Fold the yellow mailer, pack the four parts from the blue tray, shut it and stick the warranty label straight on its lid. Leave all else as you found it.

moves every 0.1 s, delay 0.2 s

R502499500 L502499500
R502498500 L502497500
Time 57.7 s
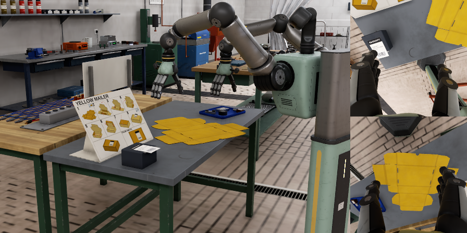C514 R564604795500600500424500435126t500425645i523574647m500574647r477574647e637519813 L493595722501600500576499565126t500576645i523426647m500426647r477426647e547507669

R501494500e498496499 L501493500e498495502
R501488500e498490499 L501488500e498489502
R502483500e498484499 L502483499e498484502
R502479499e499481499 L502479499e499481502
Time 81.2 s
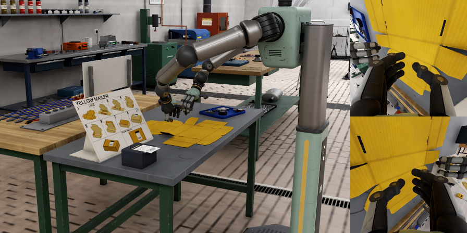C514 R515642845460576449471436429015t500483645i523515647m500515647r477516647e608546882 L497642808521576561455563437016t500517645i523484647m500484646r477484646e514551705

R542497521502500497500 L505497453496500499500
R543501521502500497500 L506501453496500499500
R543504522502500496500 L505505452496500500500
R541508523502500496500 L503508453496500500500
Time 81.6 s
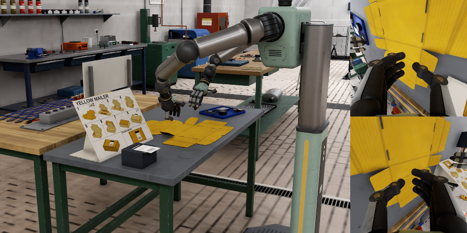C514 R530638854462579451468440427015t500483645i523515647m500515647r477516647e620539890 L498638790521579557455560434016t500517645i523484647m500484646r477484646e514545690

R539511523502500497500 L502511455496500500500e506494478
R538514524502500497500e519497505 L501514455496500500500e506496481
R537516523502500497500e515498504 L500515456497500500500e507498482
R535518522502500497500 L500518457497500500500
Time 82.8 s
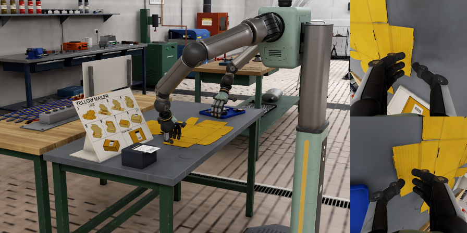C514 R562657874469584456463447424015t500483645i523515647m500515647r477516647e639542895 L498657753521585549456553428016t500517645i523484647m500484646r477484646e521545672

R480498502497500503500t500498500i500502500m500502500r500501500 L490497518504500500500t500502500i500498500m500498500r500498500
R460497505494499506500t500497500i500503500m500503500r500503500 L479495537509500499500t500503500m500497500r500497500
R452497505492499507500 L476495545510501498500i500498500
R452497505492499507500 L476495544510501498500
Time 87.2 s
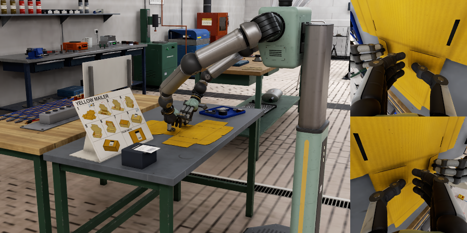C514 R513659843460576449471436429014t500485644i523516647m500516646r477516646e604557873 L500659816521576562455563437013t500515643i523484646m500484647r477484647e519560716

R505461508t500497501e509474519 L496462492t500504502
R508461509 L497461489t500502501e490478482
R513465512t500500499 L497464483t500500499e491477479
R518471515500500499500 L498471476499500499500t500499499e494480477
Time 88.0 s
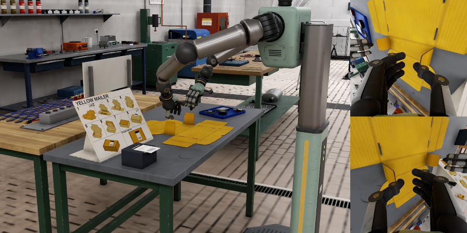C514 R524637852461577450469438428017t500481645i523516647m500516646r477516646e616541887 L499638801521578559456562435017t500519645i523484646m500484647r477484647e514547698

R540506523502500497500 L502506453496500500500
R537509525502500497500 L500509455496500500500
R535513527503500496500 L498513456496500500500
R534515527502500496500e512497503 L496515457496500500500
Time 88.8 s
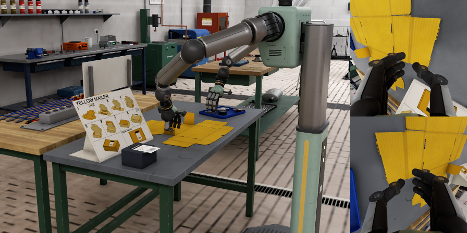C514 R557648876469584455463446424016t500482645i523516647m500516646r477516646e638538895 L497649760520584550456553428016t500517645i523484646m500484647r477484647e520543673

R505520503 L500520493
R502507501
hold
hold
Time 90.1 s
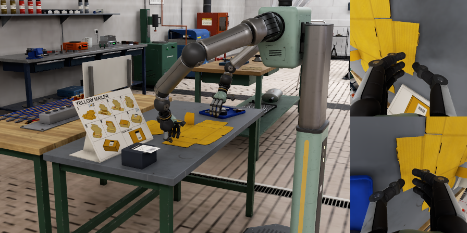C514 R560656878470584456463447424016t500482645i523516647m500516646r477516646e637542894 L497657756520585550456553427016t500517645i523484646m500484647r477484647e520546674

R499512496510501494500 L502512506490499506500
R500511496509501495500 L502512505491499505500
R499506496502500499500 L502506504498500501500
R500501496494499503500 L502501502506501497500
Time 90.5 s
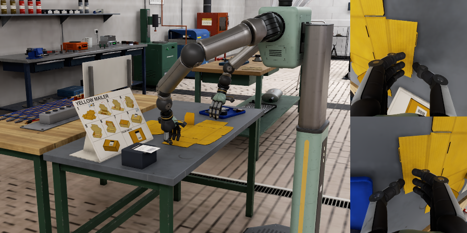C514 R560660878474590465459457420016t500482645i523516647m500516646r477516646e634542893 L497661758515590541454543422016t500517645i523484646m500484647r477484647e519547678

R500499496490499505500 L503500502510501495500
R499499497490500506500 L503500502510501495500t500502501
R499499498494500504500 L502499502t500503501
L502500502503500498500
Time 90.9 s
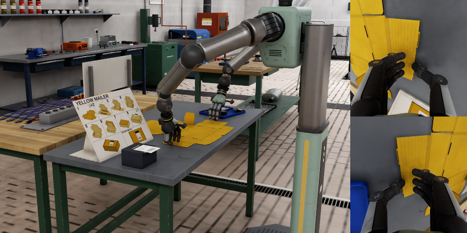C514 R559661876472587459461451422015t500483645i523516647m500516646r477516646e634545893 L497662759518587546455548425014t500516644i523484646m500484647r477484647e519549678

hold
L502501501
R500500498498500501500 L502500501502501499500
R500496498492499504500 L502496501508501496500
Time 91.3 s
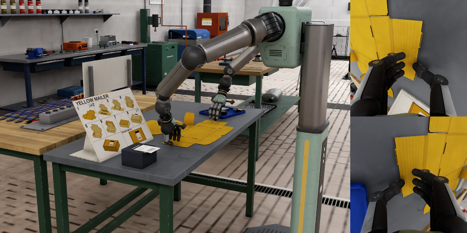C514 R559661876470585457462448424016t500482645i523516647m500516646r477516646e634545892 L497662760520585549456552427016t500518645i523484646m500484647r477484647e519549678

R500491498487499508500 L502491500514501493500
R499486498484499509500 L502487500516501492500
R499483497483499509500 L503483502517502492500t500497499
R498482495484498510500t500506499 L504483504517502491500t500494498
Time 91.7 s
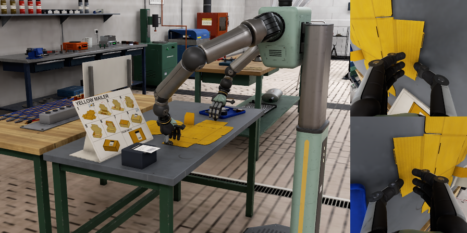C514 R559660876466578448466438429019t500479646i523516647m500516646r477516646e636547892 L497660760525579557459561433020t500521646i523484646m500484647r477484647e521551677

R497484491485498509500 L505483508516502492500t500491498
R494485487486499508500t500509498 L508484512514501493500t500489497
R491486482489499506500t500511498 L510485517512501494500t500488497
R488488475495499503500t500510498 L514488524506501497500t500489498
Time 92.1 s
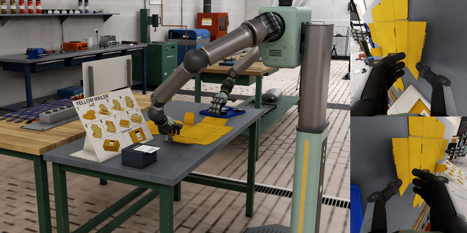C514 R559652876458561433475421444022t500476646i523516647m500516646r477516646e638550892 L497653759534562571466578448023t500525646i523484646m500484647r477484647e522553675

R486492472501499499500t500505500 L516493528498501501500t500494500
R485494470508500495500t500498502e497486504 L517495529491500504500t500502503
R487493471513501493500t500493504e495480506 L517495527487499507500t500507504e493488504
R496485487514501493500t500489505 L509486511487499508500t500512506
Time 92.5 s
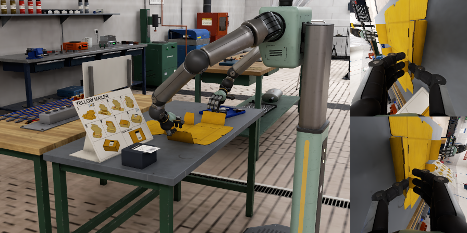C514 R555647869457556429478417449005t500493641i523516647m500516646r477516646e639550892 L501647767536556574468582454005t500507640i523484646m500484647r477484647e522553675

R507478501513501494500t500487505 L503478493488499507500t500514506
R523481497510501496500 L516482482491499506500
R537490483508500498500t500496500 L535491479494499506500t500504501
R544495475507500500500 L545496478496499506500t500501499
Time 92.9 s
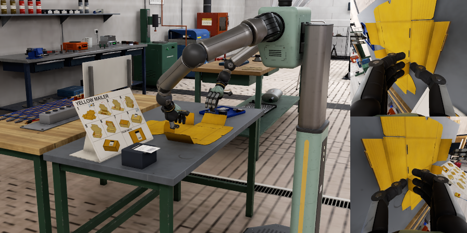C514 R554640864463574444469433433014t500484645i523516647m500516646r477516646e644538896 L505641771527574562460567438014t500516645i523484646m500484647r477484647e522544669

R545498472507501500500 L548498478496499505500
R542501472506501500500 L546502479496500505500
R537505475506500499500e522496499 L541507482496500505500e511497484
R524516481505500499500 L529518490497500504500e503503497
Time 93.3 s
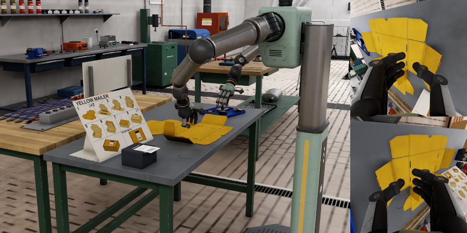C514 R570639855463579451467440427016t500482645i523516647m500516646r477516646e657535897 L522640762521579557456560433016t500518645i523484646m500484647r477484647e527541659

R510527488503500499500 L515528498498500502500
R503536491502500499500 L508536502498500501500
R498535494 L504535504498500501500
R499522495501500499500 L504522502
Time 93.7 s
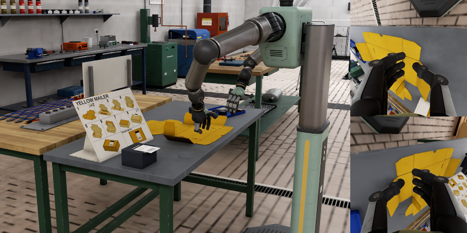C514 R581648846464583458466446423016t500482645i523516647m500516646r477516646e659539896 L535649757516583553453554430016t500518645i523484646m500484647r477484647e529545658

R501507497 L502507500
hold
hold
R501504500 L501504501
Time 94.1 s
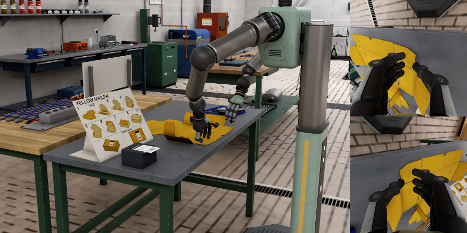C514 R580656845465584459466447422016t500482645i523516647m500516646r477516646e656543895 L535657758515584552452552429016t500518645i523484646m500484647r477484647e528549661

R500510499 L501509501
R501513498500501500500 L502510501
R501511498 L502509501
R500506496 L503505502
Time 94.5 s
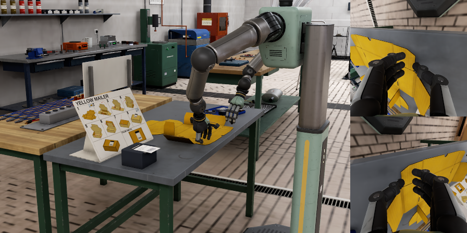C514 R580659844465584459466447422016t500482645i523516647m500516646r477516646e655545895 L536660759515584552452552429016t500518645i523484646m500484647r477484647e528551662

R498501495 L504502503
R498500495 L505501505
R498500495e493500500 L504500505t500502501
R499499496 L503500503
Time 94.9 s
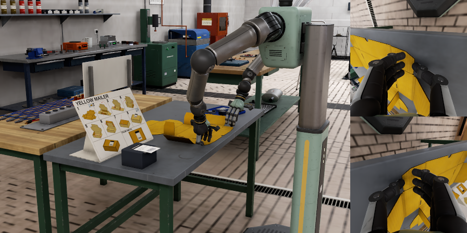C514 R580662843464584459465447422016t500482645i523516647m500516646r477516646e653546894 L536662760515584552452552429015t500516644i523484646m500484647r477484647e528552663

R499499497t500500501
L502501502t500502502
hold
R500500498498499501500t500502500 L502500502501500499500
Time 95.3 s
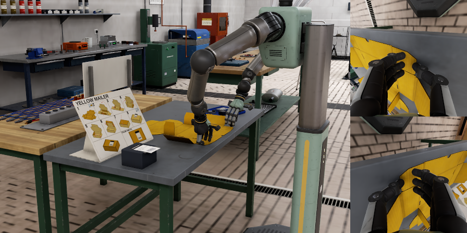C514 R579661842465584460465448422017t500481645i523516647m500516646r477516646e652546895 L537661761515584552452552429015t500517644i523484646m500484647r477484647e528552664

R500496498492499504500 L502497501507501496500
R500491498487498508500 L501492501514502493500
R500486498484497510500 L502487501517503491500
R499484497483497510500t500505498 L503484502517503491500
R498483494483497509500t500507498 L504483504517503491500t500494498
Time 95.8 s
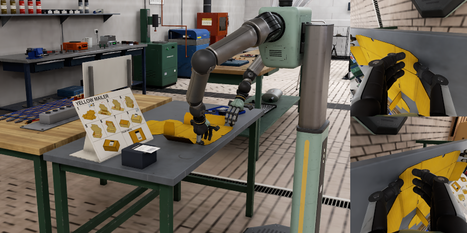C514 R579659842460576449470437428019t500479646i523516647m500516646r477516646e657546895 L537659761521576561455563437021t500523647i523484646m500484647r477484647e530551660

R496483491484497509500t500509498 L505483508516503492500t500491497
R494484487487498508500t500510497 L508484512514503493500t500488497
R491486482490498506500t500510497 L511485518512502494500t500486496
R489489476495499503500t500507499 L515487524506501497500t500486497
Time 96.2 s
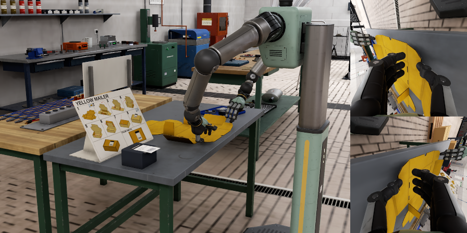C514 R579653843455561435480422441020t500478646i523516647m500516646r477516646e659546894 L537654760530561573461578451025t500527647i523484646m500484647r477484647e532551658

R489493474501500499500t500498503 L517491527499500500500t500491498e493502510
R488495473508502495500t500491506 L517494530492499504500
R487497471513502492500t500487507e481496502 L519497530486498507500t500505504
R487500472516502491500t500483507 L518500528484497508500t500511506
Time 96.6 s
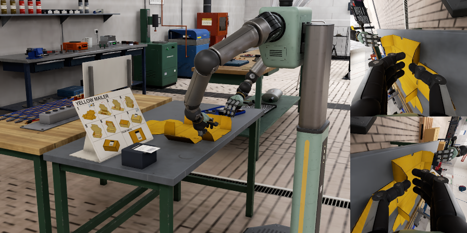C514 R575647835453555431484418446002t500496639i523516647m500516646r477516646e658547894 L541647768533556576462582457005t500507640i523484646m500484647r477484647e531551659

R488504475515502492500t500481507 L516505525485498507500t500516508
R490509478510502495500t500480507 L514510521490499505500t500519508
R491513480t500481506 L513515517t500522509
R492515482501500499500t500488502 L511518515t500519506
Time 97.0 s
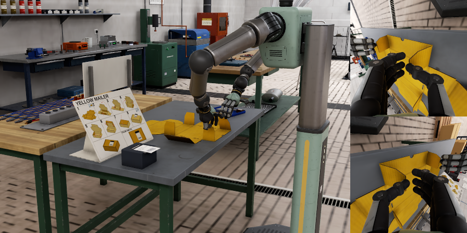C514 R569647824458573445473433431007t500491642i523516647m500516646r477516646e649546894 L547647780524573564456567440001t500502639i523484646m500484647r477484647e525553669

R494519486t500494501 L508520511t500513503
R497521491t500498500 L506521507t500508501
R499519495t500501499 L504519504t500504500
R500511497t500503499 L502511502t500501499
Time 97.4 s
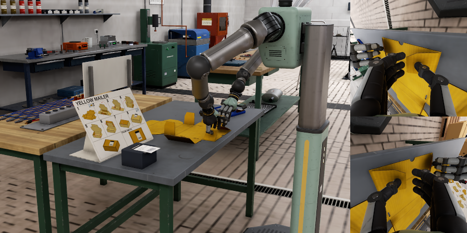C514 R565655816460576448470436429025t500473648i523516647m500516646r477516646e640554891 L552656787522576562455564438023t500525648i523484646m500484647r477484647e525562678

R500506497t500501500 Lt500503501
L503505502500500500500
R500500498t500498501e496498500 L502502501t500505502
R502487500 L502489500
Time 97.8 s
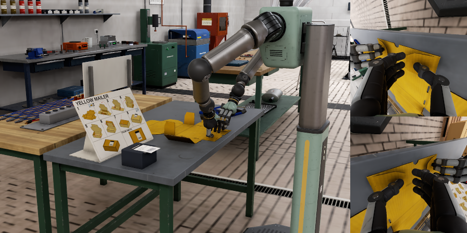C514 R565659816460576449470436429017t500481645i523516647m500516646r477516646e639555890 L551658787521576561455563437017t500519645i523484646m500484647r477484647e525563679

R503473503t500498501 L500474497t500505502e495485492
R505463508 L497463493e494477486
R505461510t500498500i500502500m500503500r500502500 L496462490t500503500i500497500m500497500r500497499
R501465510502500499500t500496500i500506500m500506501r500506501 L496467488499499502500t500502499i500494500m500494500r500494500
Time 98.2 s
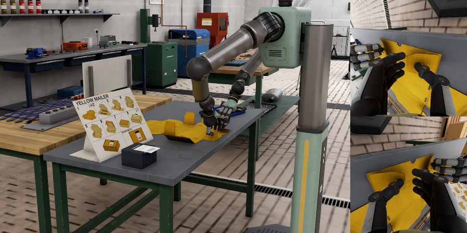C514 R565653816460576449470436429018t500480645i523516647m500516646r477516646e640552892 L551654787521576561455563437021t500522646i523484646m500484647r477484647e524560677

R494473510504500496500t500493499i500509499m500509500r500509500 L497476487497499504500i500494500m500494500r500494500
R481483511508500492500t500492499i500510500m500510500r500510500 L497484487495498508500t500500499
R472490510511501489500m500507500 L497490487493497512500
R468494509512501488500e442486489 L498495486492496514500i500499500r500499500
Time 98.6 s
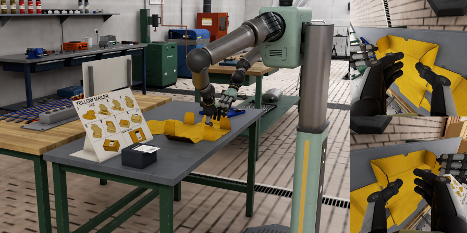C514 R565639821461578451469439427026t500477645i523521647m500521647r477521647e645543895 L550640782518578560453560435027t500524646i523480646m500480647r477480647e524551670

R468497508513501488500 L499497486492496515500
R471502505513501489500 L500497486492496515500
R474509501512501489500 L501498486491496514500
R477519497512501491500 L501498486491495515500
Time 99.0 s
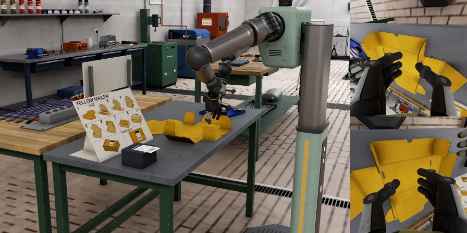C514 R552636826476591466459459419039t500471645i523527647m500527647r477528646e623537891 L547637776498586551447543427029t500524645i523478646m500478647r477478647e523549669

R479529493511500492500 L500498488492496514500e492505525
R481534490510500492500 L500498493495498509500e493503519
R483532490510500493500 L500499498498499503500
R490520492507500496500
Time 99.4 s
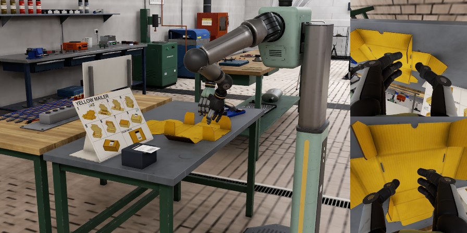C514 R540646825491598484453482414039t500471645i523528647m500528647r477528646e596540874 L547636769475589539445520419029t500524645i523478646m500478647r477478647e521552678

R498506497
hold
hold
hold
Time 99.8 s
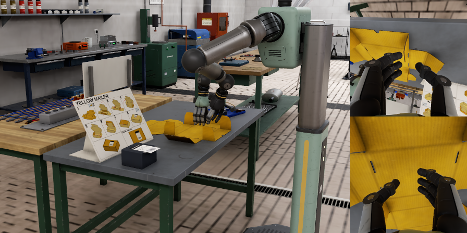C514 R536654822496600492452492413039t500471645i523528647m500528647r477528646e590543866 L546636769474589538445519419029t500524645i523478646m500478647r477478647e520552678

hold
L500500500
hold
hold
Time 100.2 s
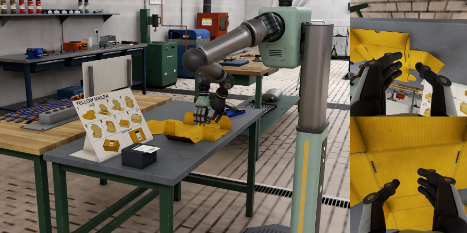C514 R537654823496600492452491413039t500471645i523528647m500528647r477528646e590543866 L546636769474589538445519419029t500524645i523478646m500478647r477478647e520552678

hold
L500507505
L497515509
L497518510
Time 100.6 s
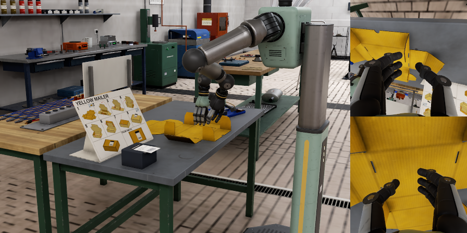C514 R537653823496600492452491413039t500471645i523528647m500528647r477528646e590543866 L546638770474589538445519419029t500524645i523478646m500478647r477478647e521553679

L497517509
L497517509
R502500500 L498518510t500498500i500501500m500502500r500502500
R502508501 L497517510t500494500i500505500m500505500r500506500
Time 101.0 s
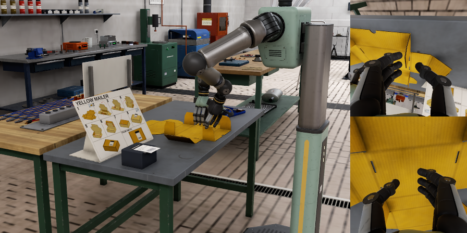C514 R536654823496600492452491413039t500471645i523528647m500528647r477528646e590543866 L544645774474589538445519418029t500524645i523478646m500478647r477478647e521556681

R503517502 L497515509e500506510
R503521503 L498510505t500494500i500505500m500505500r500506500e499502508
R503519503500499500500 Lt500494500i500505500m500505500r500506500
R502514501 Lt500495500i500505500m500505500r500506500
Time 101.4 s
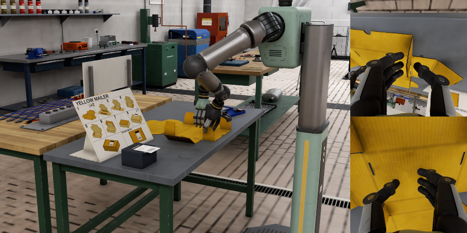C514 R537659823496600492452491413039t500471645i523528647m500528647r477528646e590545866 L543652778474589538445519418020t500520645i523482646m500482647r477483647e522559685

R502510500 L501499500500499501500t500495500i500505500m500505500r500506500
Lt500494500i500505500m500505500r500506500
Rt500499502 L500500501500500500500t500495500i500505500m500505500r500506500
Lt500494500i500505500m500505500r500506500
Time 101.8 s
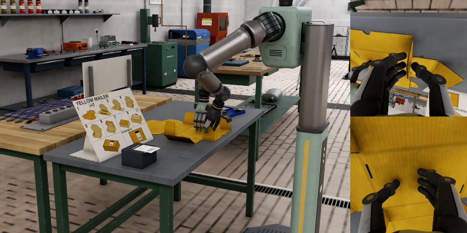C514 R537662824496600493453492412038t500472644i523528647m500528647r477528646e590548864 L543652778473588538446518418009t500514645i523487647m500487647r477489647e521560686

Rt500498502 Lt500494500i500505500m500505500
Lt500500499i500505500m500505500r500501499
Rt500497502 Lt500495498i500502499m500502499r500504498
Rt500497503 L500500500t500488494i500505497m500505497r500508496
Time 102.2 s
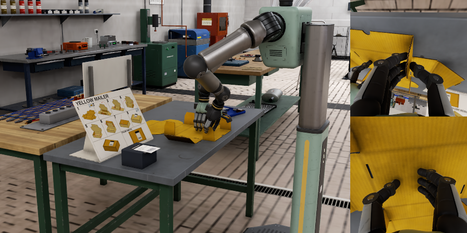C514 R537662824497600494452493412038t500472644i523528647m500528647r477528646e589548863 L543652778473589538445518418000t500510646i523492647m500492647r477493648e521560686

L500500501500500499500t500480490i500507496m500507496r500511496
Rt500496503 L497498504496500493500t500480489i500508496m500508496r500511495e494495513
R502508499 L493497507492499488500t500481490i500509496m500509496r500512495e489491525
L489496509489499485500
